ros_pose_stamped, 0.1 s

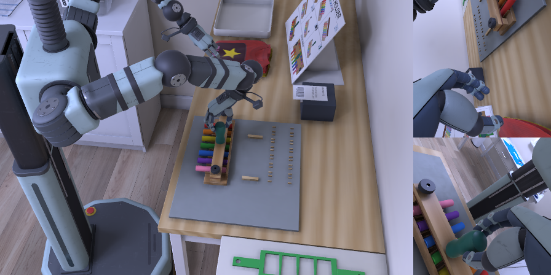R 474 -28 903, 0 -1 -100, -99 -14 0, 29, tips 12 18 105, 20 60 106, 5 60 106, -8 34 55. L 480 310 932, 45 27 -85, -50 86 0, 36, tips 13 -15 104, 20 -64 105, 5 -64 105, -8 -34 56. Base. Camera 379 -1062 1908, 4 70 -71, 100 -9 -4
right_pose: {position: {x: 0.4743, y: -0.0280, z: 0.9029}, orientation: {x: 0.756, y: -0.655, z: 0.004, w: 0.003}}
right_gripper: {position: 0.0291}
right_thumb: {thumb_x: 0.0119, thumb_y: 0.0182, thumb_z: 0.1048}
right_index: {index_x: 0.0203, index_y: 0.0598, index_z: 0.1060}
right_middle: {middle_x: 0.0054, middle_y: 0.0599, middle_z: 0.1058}
right_ring: {ring_x: -0.0083, ring_y: 0.0336, ring_z: 0.0553}
left_pose: {position: {x: 0.4801, y: 0.3100, z: 0.9321}, orientation: {x: -0.250, y: 0.929, z: 0.072, w: 0.264}}
left_gripper: {position: 0.0362}
left_thumb: {thumb_x: 0.0129, thumb_y: -0.0151, thumb_z: 0.1045}
left_index: {index_x: 0.0201, index_y: -0.0637, index_z: 0.1052}
left_middle: {middle_x: 0.0054, middle_y: -0.0641, middle_z: 0.1049}
left_ring: {ring_x: -0.0084, ring_y: -0.0341, ring_z: 0.0556}
base: {forward: 0.0000, left: 0.0000, turn_left: 0.000}

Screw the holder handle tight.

right_pose: {position: {x: 0.4741, y: -0.0285, z: 0.9018}, orientation: {x: 0.608, y: -0.794, z: 0.002, w: 0.003}}
right_gripper: {position: 0.0138}
right_thumb: {thumb_x: 0.0134, thumb_y: 0.0268, thumb_z: 0.1027}
right_index: {index_x: 0.0193, index_y: 0.0528, index_z: 0.1045}
right_middle: {middle_x: 0.0054, middle_y: 0.0544, middle_z: 0.1043}
right_ring: {ring_x: -0.0083, ring_y: 0.0336, ring_z: 0.0546}
left_pose: {position: {x: 0.4802, y: 0.3101, z: 0.9319}, orientation: {x: -0.250, y: 0.929, z: 0.072, w: 0.264}}
left_gripper: {position: 0.0361}
left_thumb: {thumb_x: 0.0129, thumb_y: -0.0148, thumb_z: 0.1045}
left_index: {index_x: 0.0205, index_y: -0.0638, index_z: 0.1052}
left_middle: {middle_x: 0.0052, middle_y: -0.0642, middle_z: 0.1049}
left_ring: {ring_x: -0.0084, ring_y: -0.0342, ring_z: 0.0553}
